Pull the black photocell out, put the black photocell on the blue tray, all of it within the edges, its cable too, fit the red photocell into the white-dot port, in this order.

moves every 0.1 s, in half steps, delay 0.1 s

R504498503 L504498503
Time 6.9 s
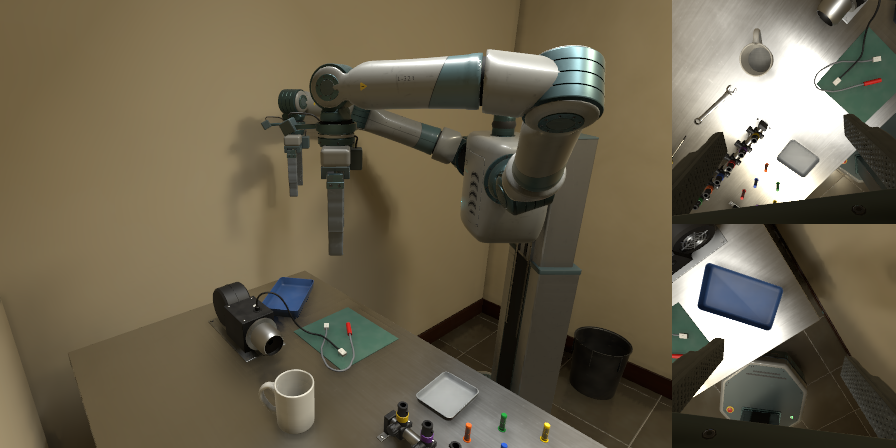C520 R470586560500600500503500600128e520531627 L502574424500600500503500600128e585507402

hold
L504496498
R503498501 L504496494501498502500
L507494488502498504500
L509494482503496505500
L513494476504496505500
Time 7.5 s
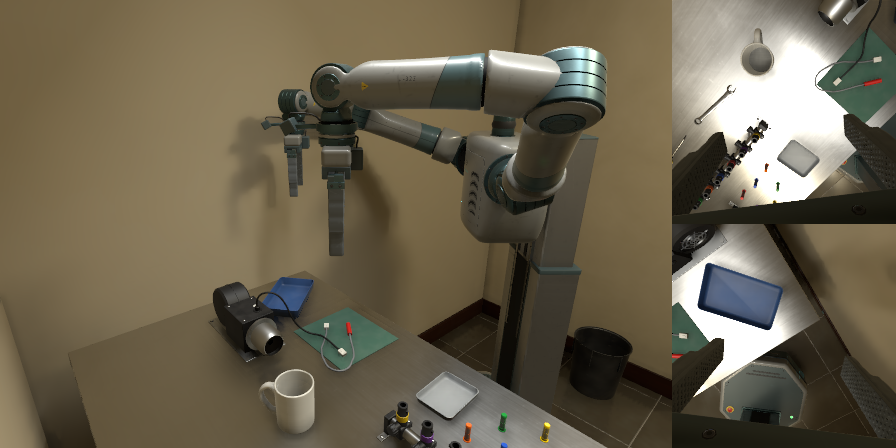C520 R470586560500600500503500600128e520531627 L502573423500600501502499600128e586508401

L516494468504494505500e523514483
L518494463507494505500e528516480
L520496457508494507500e533522477
L520498455509492509500e536528474
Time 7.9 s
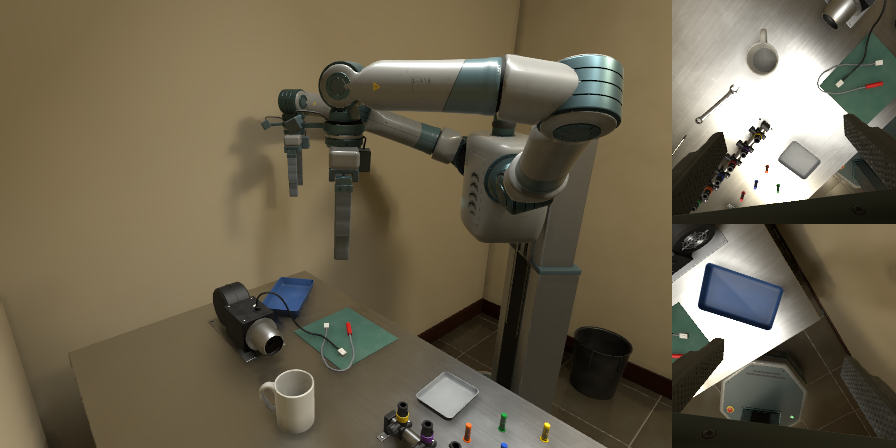C520 R470586559500600500503500600128e520531627 L504573418497600503499497600128e590511398

L521500452509492509500e539536470
L523504451511492510500e540542468
L525508450513492509500e541550465
L525514450514494511500e541556465
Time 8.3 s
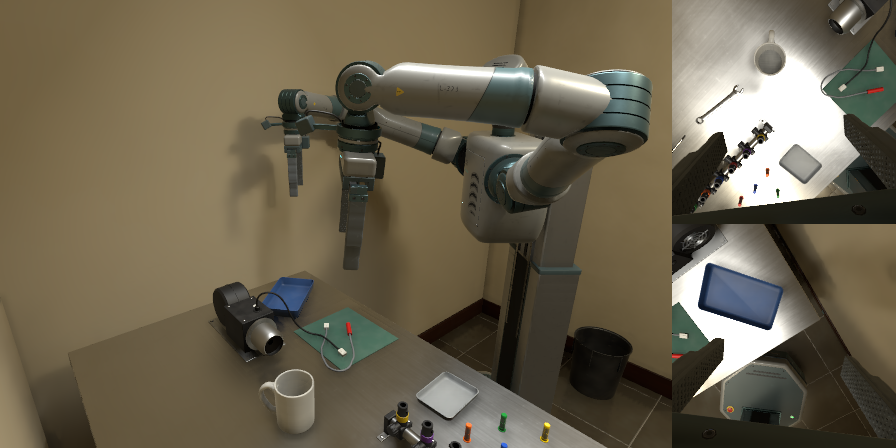C520 R470586559500600500503500600128e520531627 L507573410491599509496491600128e597516393

L523520451516494510500e539562466
L521526457517494512500e537570467
L519530460517496512500e534576468
L514536469519498511500e526582470
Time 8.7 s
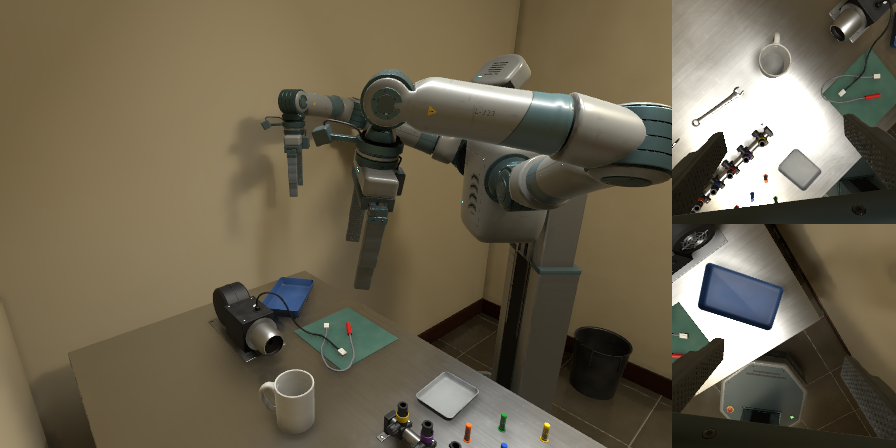C520 R470586559500600500503500600128e520531627 L511576402485597517493482598128e605526387

L508542476519500513500e522588472
L501546484521500512500
L495550494521502512500
L487552504521504512500e494600483
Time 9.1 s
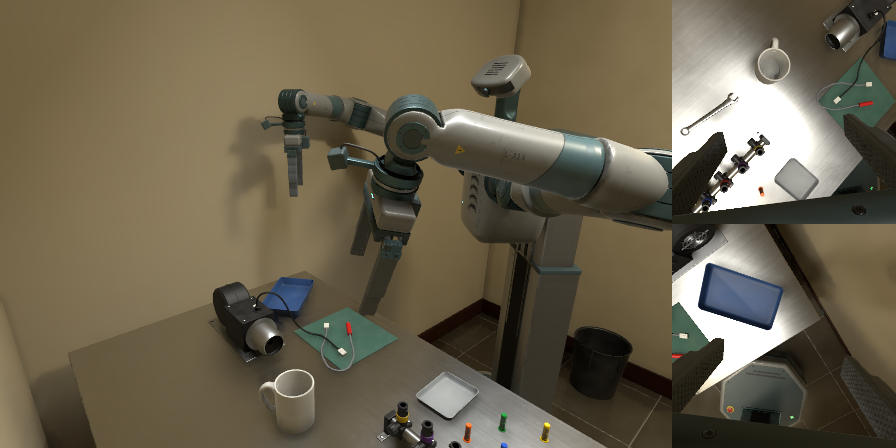C520 R470586559500600500503500600128e520532627 L512583397477594527494471595128e610541382

L477554517522508514500e485600487
L470554530522510514500e473598491
L462554540521512512500e463604498
L455558550520512508500e448606503
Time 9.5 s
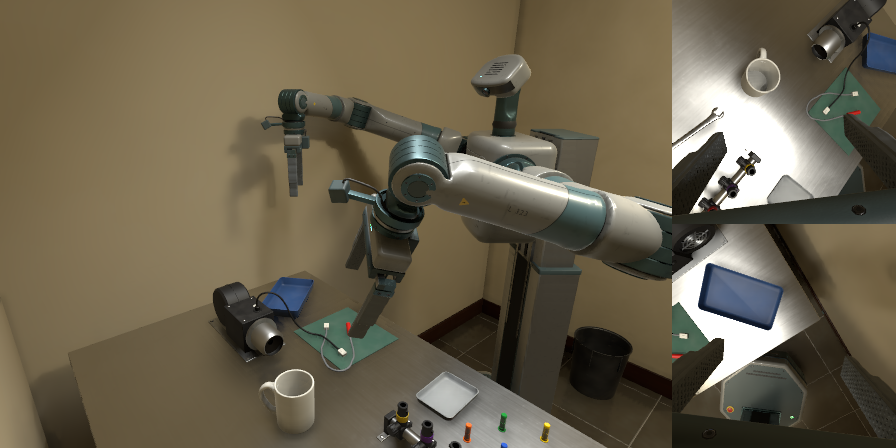C520 R470586559500600500503500600128e520532627 L508591398472587540500459591128e608557380

L447564561518510505500e430610511
L440568573518510500500e418606519
L431566584516508497500e406598527
L426564595513508494500e393588536
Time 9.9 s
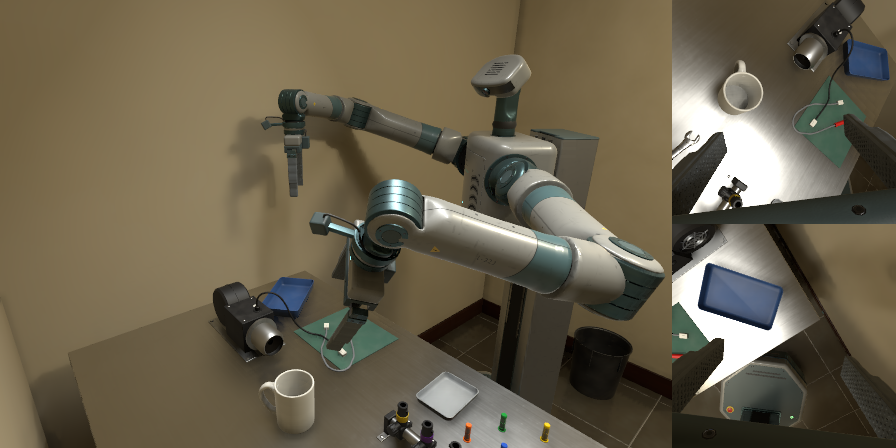C520 R470586559500600500503500600128e520532627 L500601407472582550506449586128e600573380

L423560603509508491500e387576543
L423558612506508488500e382562550
L423556617503508483500e376546557
L426554619497506479500e375536564
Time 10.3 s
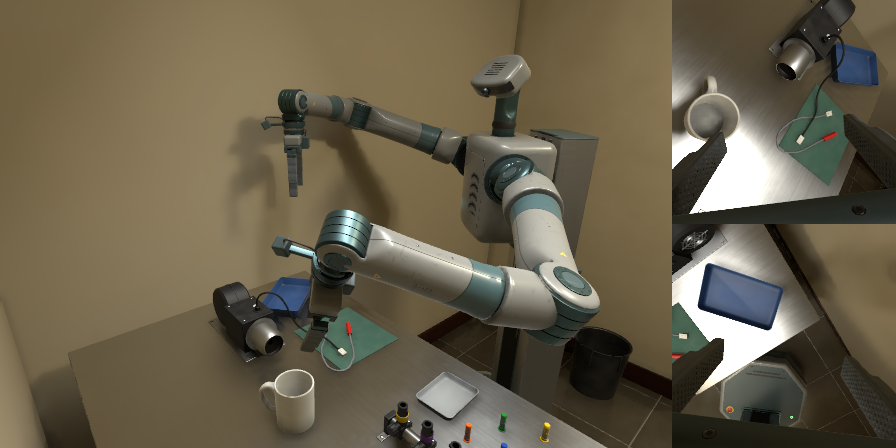C520 R470586559500600500503500600128e520532627 L487612422478579557508443582128e583585386

L430552618491504477500e372524570
L434544618484502476500e376512575
L437536614481502478500e378498578
R504498503 L442524610477502480500e383484580
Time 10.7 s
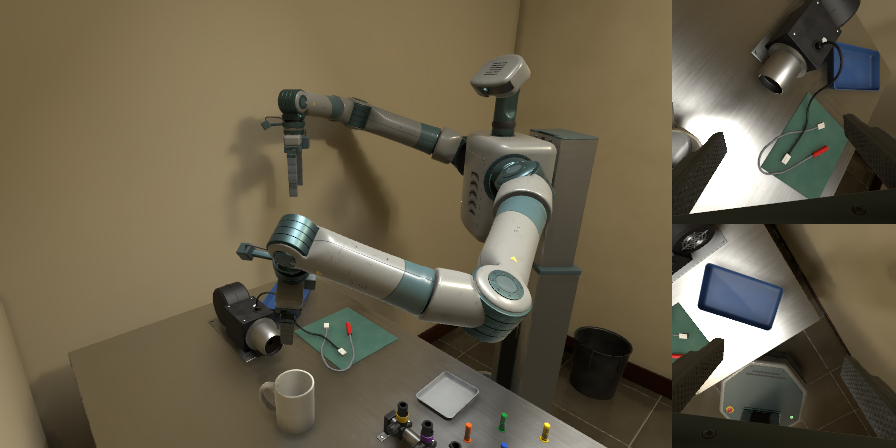C520 R470586559500600500503500600128e520531627 L475621440490583555503445583128e564590396

L444514605474502483500e389474582
L449504598472500487500e394468584
L452496590469500491500e403462584
L457488581468498493500e411456583
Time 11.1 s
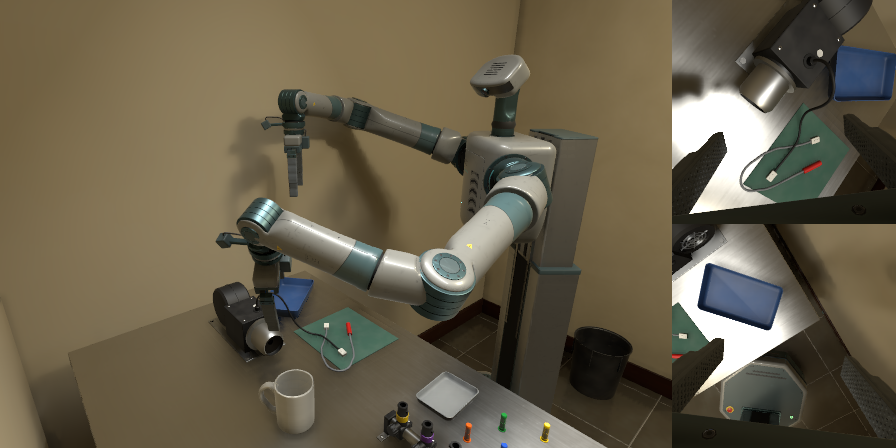C520 R470586560500600500503500600128e520531627 L466625457500590544499456590128e546587408

L459482573469498495500e419452581
L462478565468498498500e430446576
L465474557469496499500e439444571
L468470549470496501500e448444567
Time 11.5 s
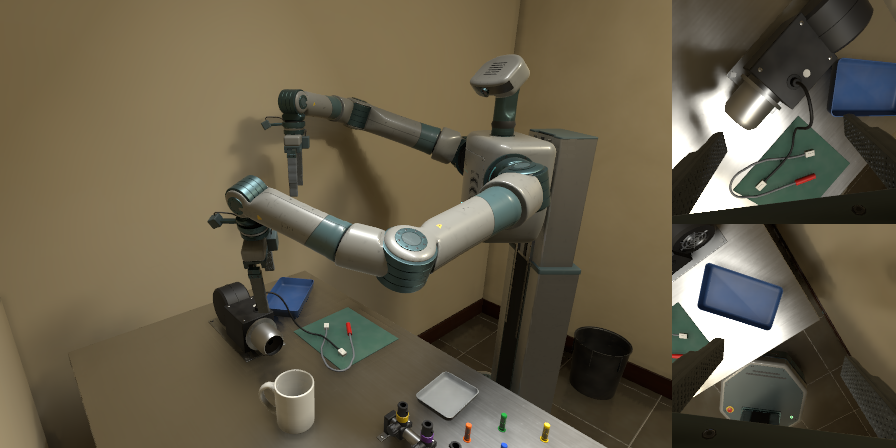C520 R470586560500600500503500600128e520531627 L458623468504596528496472596128e533579420

L473468542472496502500
L477468535475496503500
L479470530478496504500e466460554
L481472525480496505500
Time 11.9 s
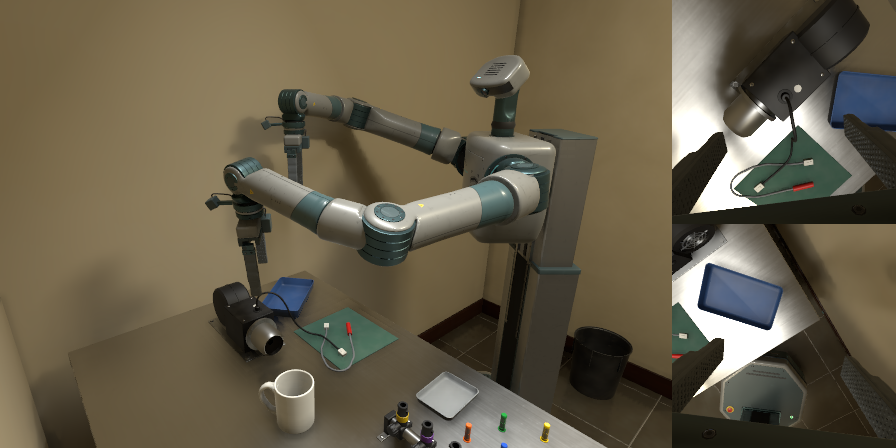C520 R470586560500600500503500600128e520531627 L453619475503599513494488599128e526571429

L485474520483498506500
L490478516487498504500
L494482510490498503500
L497488508
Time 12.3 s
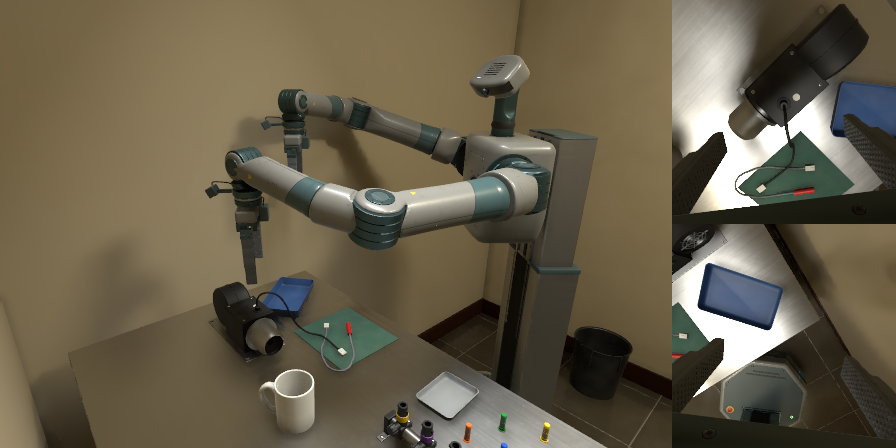C520 R470586560500600500503500600128e520531627 L450615479501600503493497600128e522566435

hold
L501496502498500501500
hold
hold
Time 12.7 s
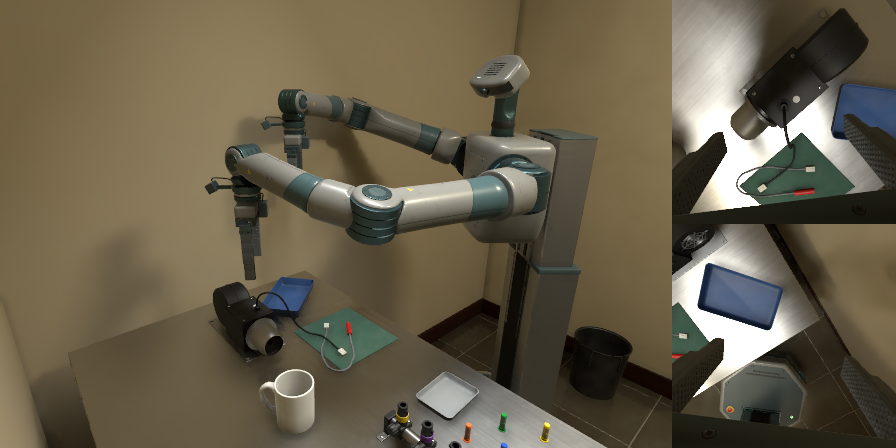C520 R470586560500600500503500600128e520531627 L449614479501600500492500600128e521565437

hold
hold
L504496503
L506494504
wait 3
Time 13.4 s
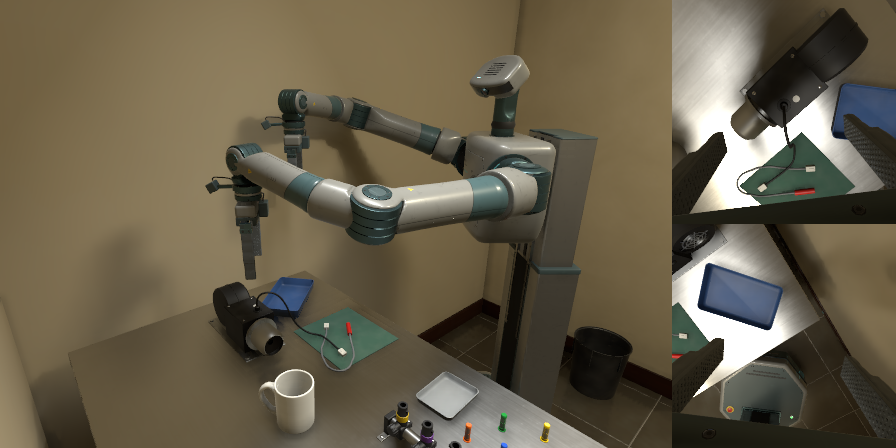C520 R470586560500600500503500600128e520531627 L450613480500600500492500600128e521565437

hold
L503512501500500500486
L501526502500500500461
L501548502e499522503
L501562502501500502466e503528496
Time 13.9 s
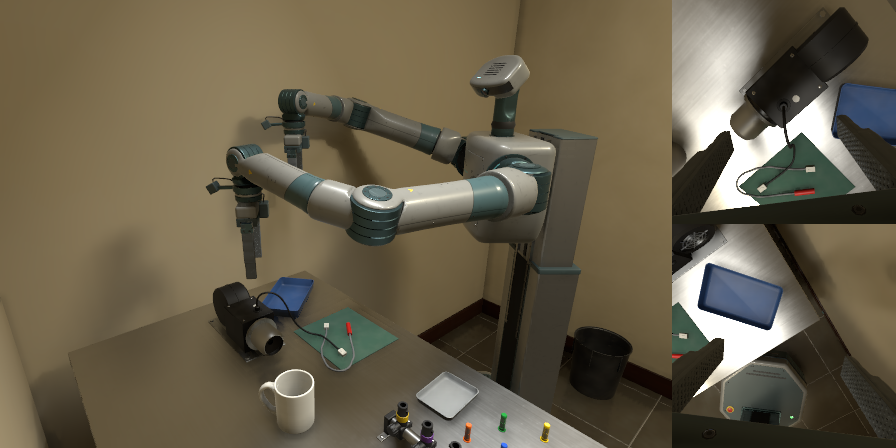C520 R470586560500600500503500600128e520531627 L450615480500600500492500600098e521566437

L503572501
L503574501501500502475
L503576501
L502576504500500500483
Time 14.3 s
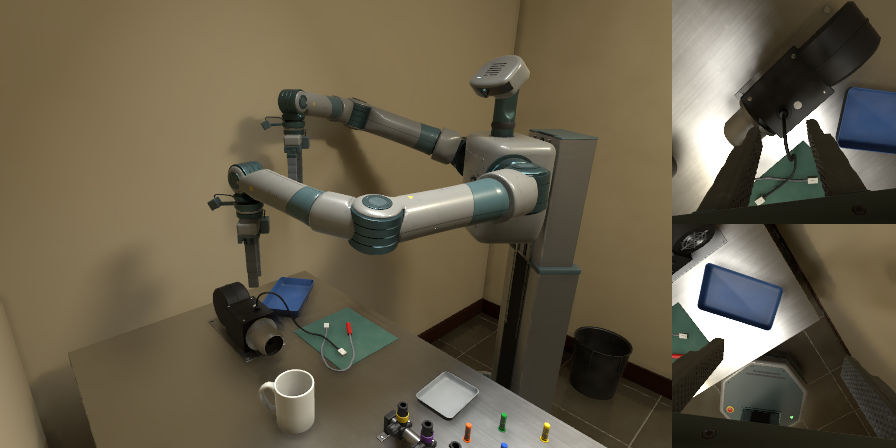C520 R470586560500600500503500600128e520531627 L449626479500600500492500600038e522570435

L502574504
L502568504
L503556501
L503544501
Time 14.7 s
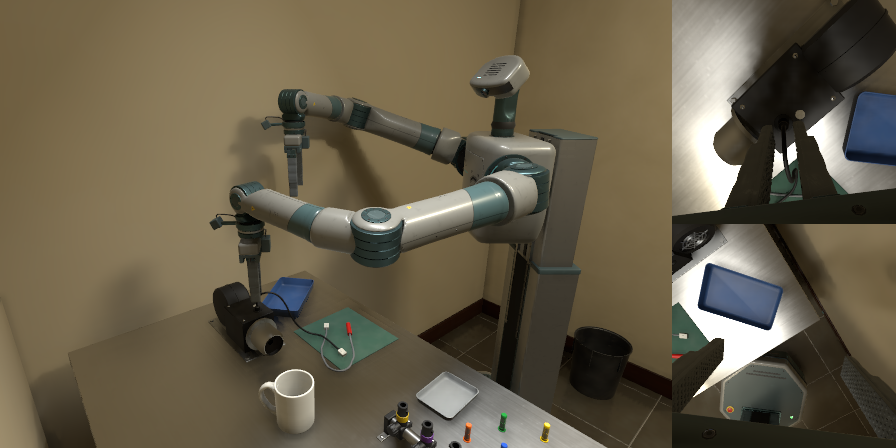C520 R470586560500600500503500600128e520531627 L449638480500600500492500600021e523577435

L503530501
L503518501
hold
hold
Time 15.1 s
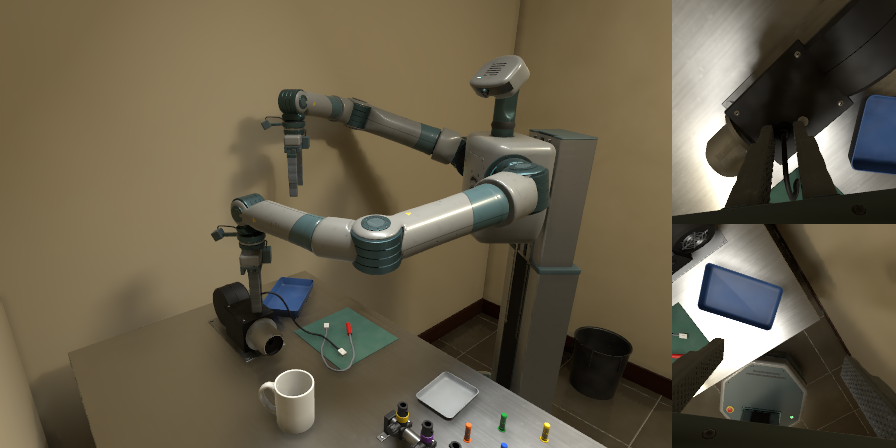C520 R470586560500600500503500600128e520531627 L449644479500600500492500600021e523580435

hold
L502498504500500500479
hold
hold
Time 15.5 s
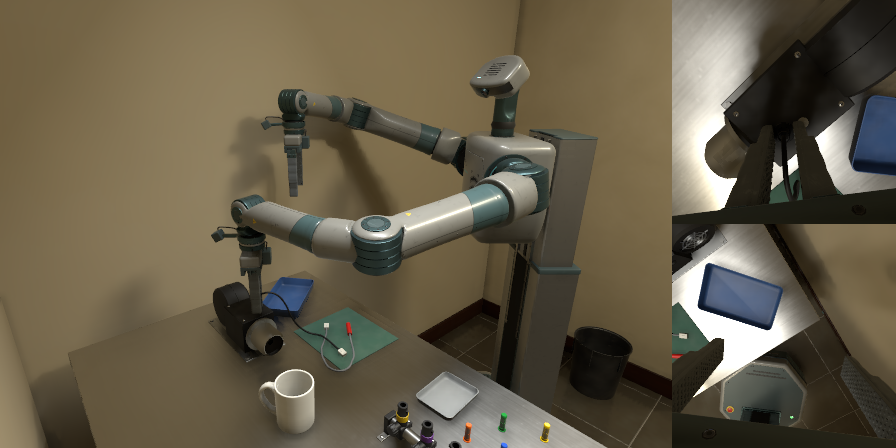C520 R470586560500600500503500600128e520531627 L449645479500600500492500600012e523581436

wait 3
R504494503e498500496 L503494501e498494505
R504484503e498490496 L503484501e498484505
R504470503e498474496 L503468501e498468505
R504452503e497460495 L503446501e496454506
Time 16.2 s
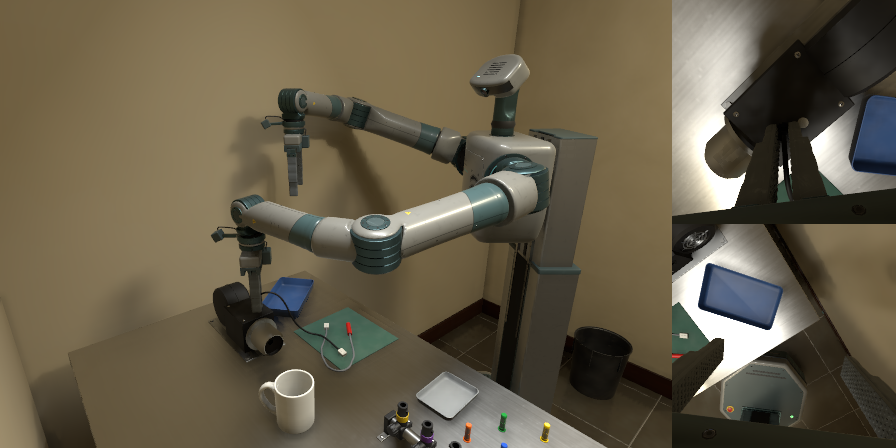C520 R470585560500600500503500600128e520531627 L449644480500600500492500600011e523580436

R504436503e498448492 L504426503e495442507
R505434502e498448492 L504424503e495440507
R505438502e498450492 L504430503e495444509
R503446501e497454493 L503446501e495452509
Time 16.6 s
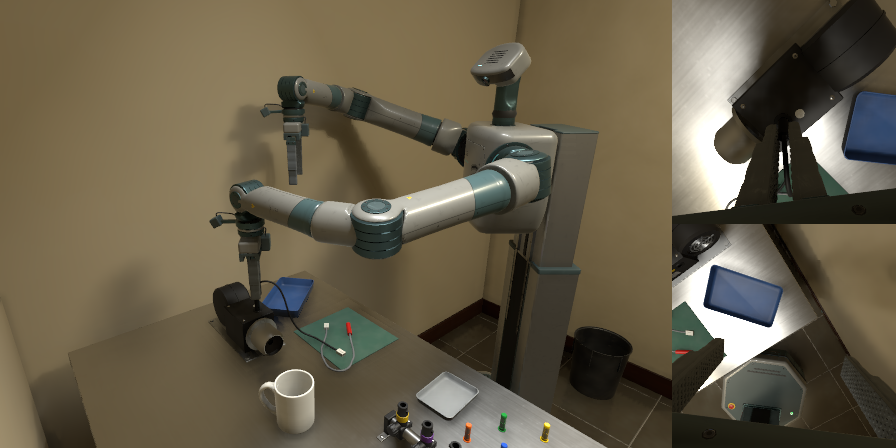C520 R470575560500600500503500600128e521523627 L449634480500600501492499600011e523572435

R501448502e497454495 L501450502e495452509
R501450502e496454495 L501450502e495452509
R504446503e496450495 L503446501e497448508
R504442503e496448497 L503440501e497444508
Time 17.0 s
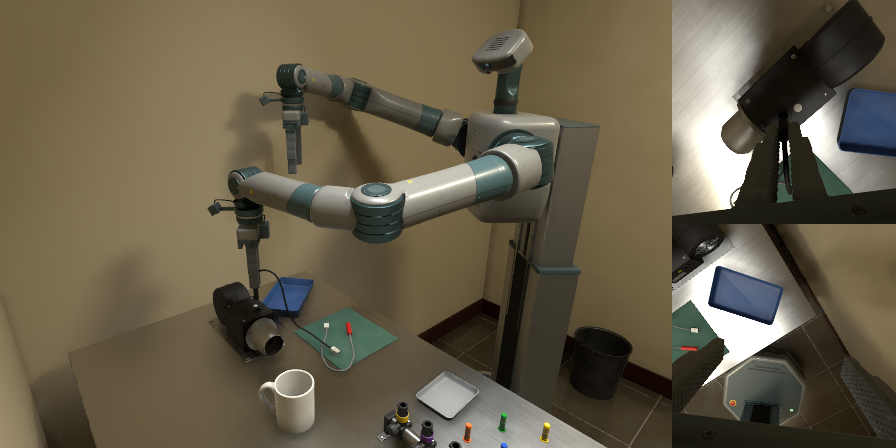C520 R470567560500600500503500600128e521515627 L449626480500600500492500600011e523564435

R504436503e497444495 L503436501e497440508
R504438503e497444495 L503436501e495442509
R503442501e497446495 L504442503e497444508
R503454501e496452497 L504454503e497450508
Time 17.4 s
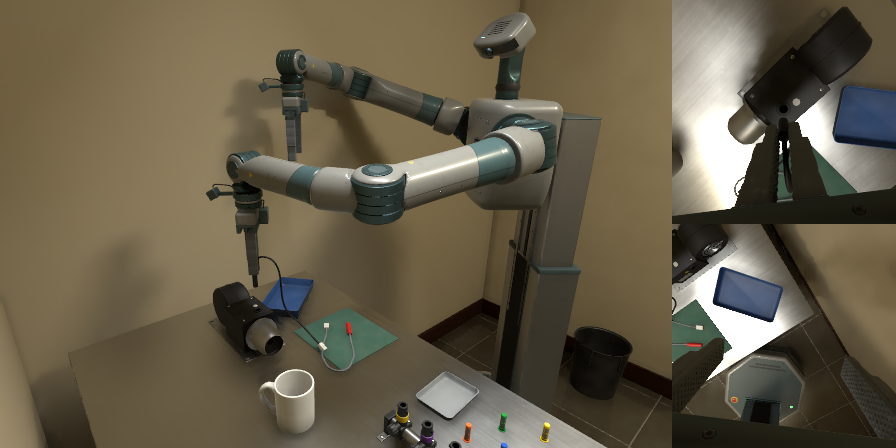C520 R470558560500600500503500600128e520506627 L449617479500600500492500600011e523554435

R503470501 L504470503
hold
hold
hold
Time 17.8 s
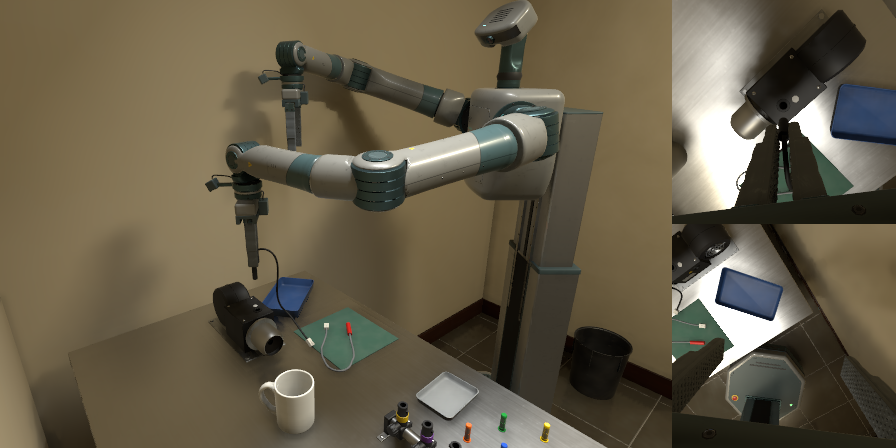C520 R470553560500600500503500600128e520499627 L449612480500600500492500600011e523548435

hold
hold
R504472503 L512474501500502500500
R504446503 L521452503498506501500
R504412503 L532420507498512501500
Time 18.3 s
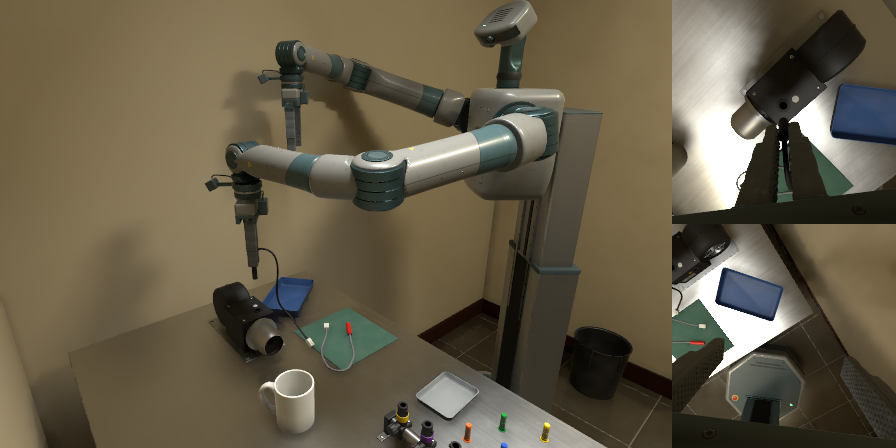C520 R470553560500600500503500600128e520499627 L450612480500600500492500600011e523547435

R505388502 L543402515500518500500
R505370502e527422458 L543400539500522500500
R506364504e531412450 L537412569500524500500
R506360504e539404442 L525436599499524498500
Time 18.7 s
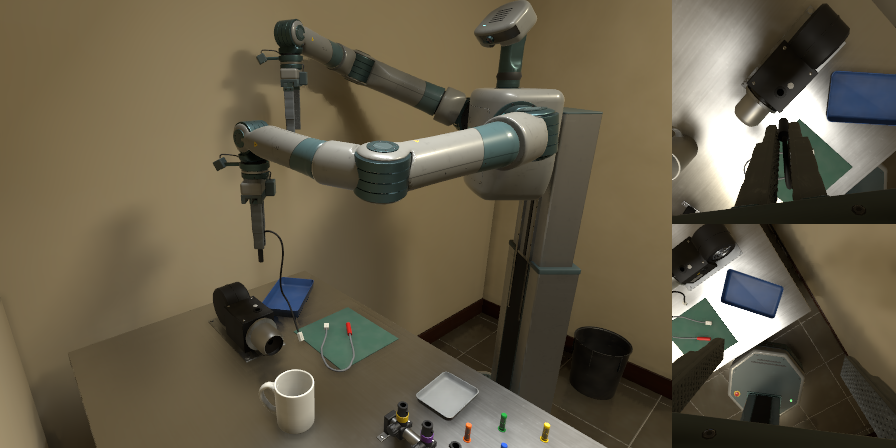C520 R470537560500600500503500600128e523491624 L455599482499600500500500600011e524542432

R504362505e539414433 L514458617499522498500
R504362505e542418420 L506476628499522498500
R504366503e537434411 L501488632500520500500
R505382502 L499492631501520502500
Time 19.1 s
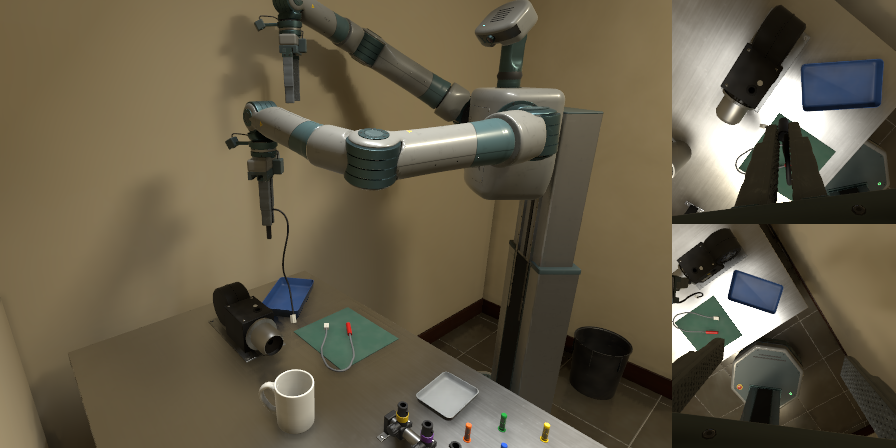C520 R470516560501600500503500600128e529476615 L457591498500600500513500599011e519538441

R505404502 L499494631501520502500
R505440502 L499496631501520502500
L498498630500518500500e473488610
L499498614500516500500e480492598
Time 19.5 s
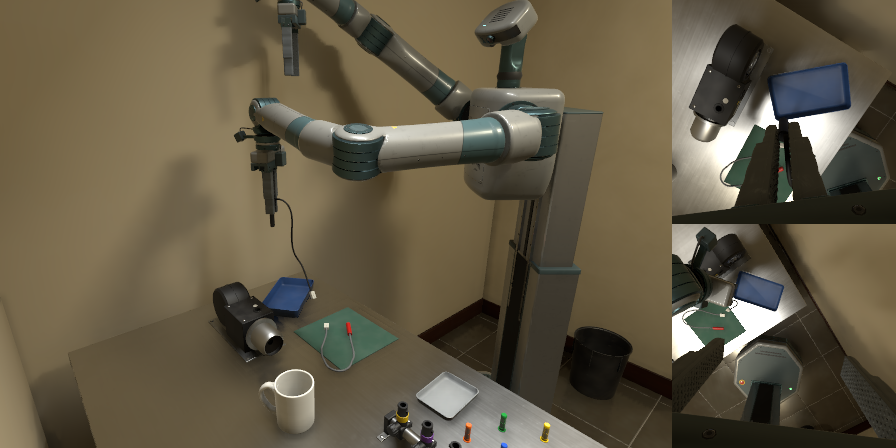C520 R470499560500600500503500600128e534469603 L456590519500600500524500597011e513537457

L499496591500512500500e486492582
L503496556501508502500e491494551
L503496530e496498529
hold
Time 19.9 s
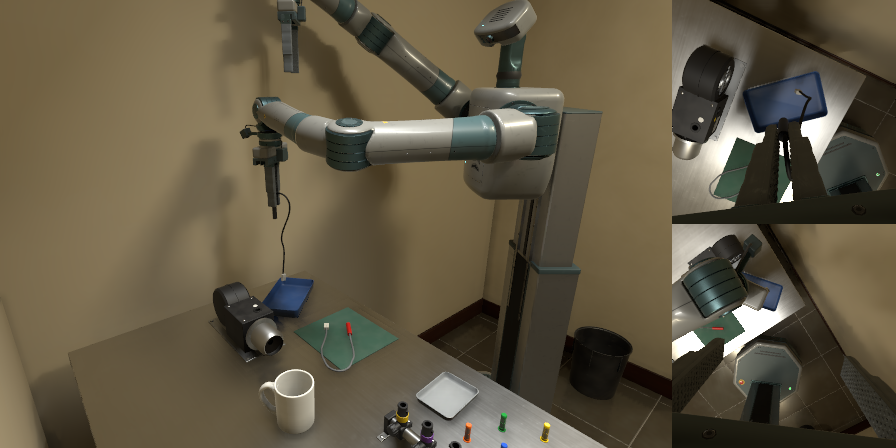C520 R470498560500600500503500600128e534468602 L456590534500600500531500595011e510536470

hold
hold
hold
hold
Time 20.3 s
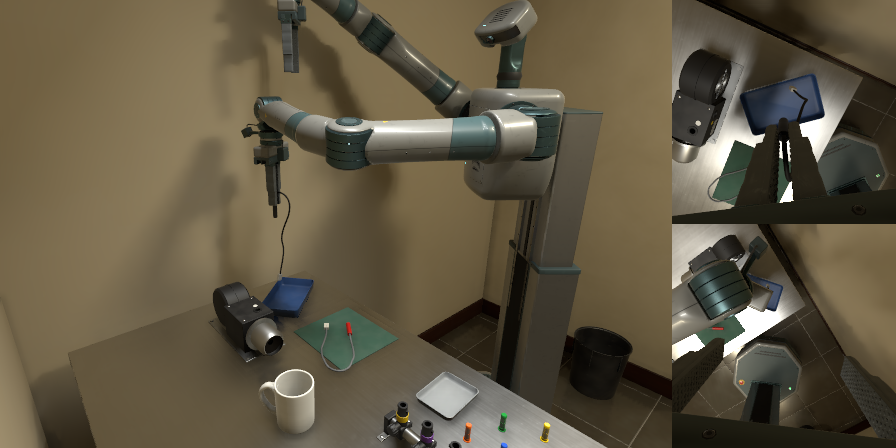C520 R470498560500600500503500600128e534468602 L456590536499600500532500595011e510535471

hold
R508498503
R510498502
hold
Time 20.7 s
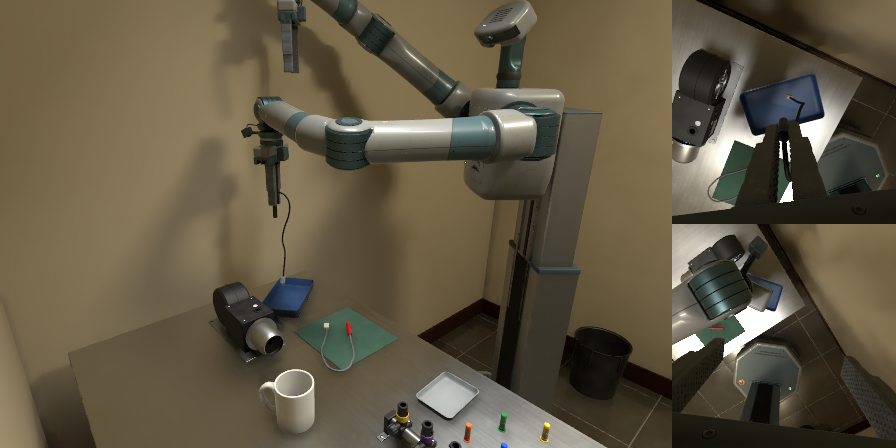C520 R470498560500600500503500600128e534468602 L456590536499600500532500595011e510535471

hold
hold
hold
hold
